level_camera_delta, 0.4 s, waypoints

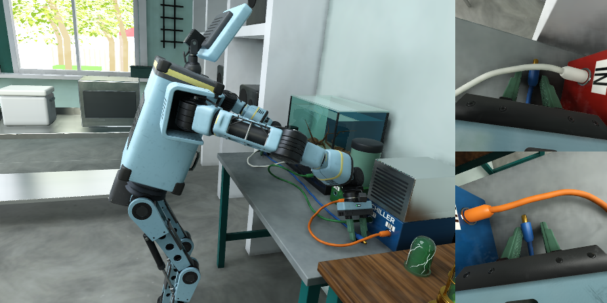R 492 600 948, 11 87 -49, -98 1 -20, 36. L 263 599 1815, -11 86 50, 96 -4 28, 36. Base. Camera 1415, 2 31 95, 100 -6 0

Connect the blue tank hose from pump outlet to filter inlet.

R500503501501500500464 L500502502500500500464 B500500500
